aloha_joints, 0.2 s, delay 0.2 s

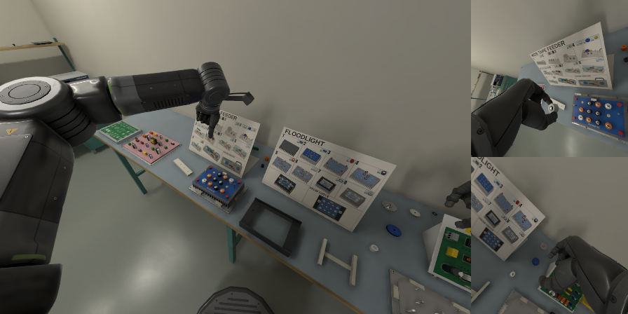R joints 107 111 -89 125 -108 77 -143, 303 -513 300, 0 0 -100, 92 -39 0, 27, tips 15 17 124, 15 76 126, 7 43 74, -10 41 66, -21 39 60. L joints 108 25 -99 86 70 -89 68, 558 132 332, -9 19 -98, -98 -21 5, 7, tips 15 -32 124, 16 -64 125, 7 -45 63, -10 -43 56, -22 -42 51. Torso joints 374. Base. Head 4 42. Camera 75 4 653, 74 5 -67, 7 -100 0
[1.882, 0.433, -1.723, 1.509, 1.222, -1.554, 1.193, 0.07, 0.015, -0.032, 0.124, 0.016, -0.064, 0.125, 0.007, -0.045, 0.063, -0.010, -0.043, 0.056, -0.022, -0.042, 0.051, 1.867, 1.940, -1.561, 2.177, -1.877, 1.341, -2.504, 0.29, 0.015, 0.017, 0.124, 0.015, 0.076, 0.126, 0.007, 0.043, 0.074, -0.010, 0.041, 0.066, -0.021, 0.039, 0.060, 0.374, 0.000, 0.000, 0.000, 0.071, 0.732]

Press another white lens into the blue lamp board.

[1.768, 0.446, -1.553, 1.524, 1.102, -1.662, 1.159, 0.00, 0.016, -0.042, 0.120, 0.017, -0.053, 0.122, 0.007, -0.045, 0.063, -0.010, -0.043, 0.055, -0.022, -0.042, 0.051, 1.525, 1.968, -1.322, 2.184, -1.829, 1.200, -2.464, 0.29, 0.015, 0.017, 0.124, 0.015, 0.076, 0.126, 0.007, 0.044, 0.074, -0.010, 0.041, 0.066, -0.021, 0.039, 0.060, 0.340, 0.000, 0.000, 0.000, 0.072, 0.731]
